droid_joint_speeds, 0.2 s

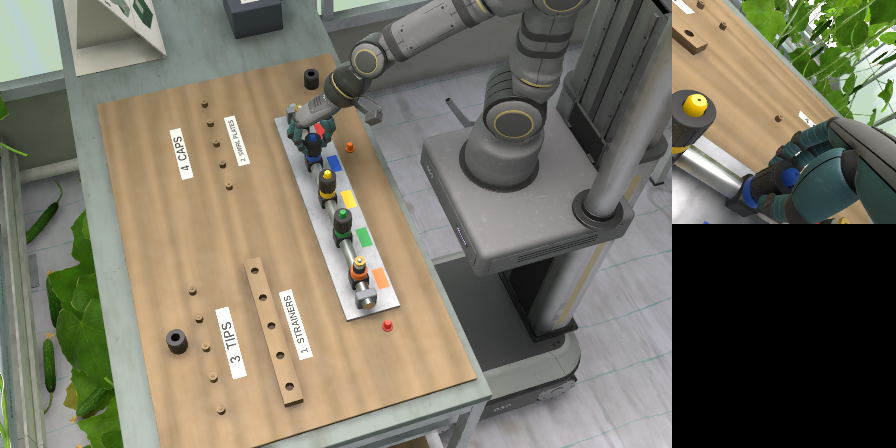R joints 29 -10 6 141 32 16 -41, 393 -98 91, -1 0 -100, 98 -17 -1, 21, tips 12 22 104, 21 56 105, 4 56 105. Torso joints 511. Base. Camera 626 767 1135, -17 -54 -82, -95 30 0

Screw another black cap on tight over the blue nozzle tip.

[1.92, -0.33, 2.24, -0.02, -1.49, 0.06, 2.93, 0.92, 0.000, 0.000, 0.000, 0.000, 0.000, 0.000, 0.000, 0.000, 0.000, 0.000, 0.000, 0.000, 0.00]
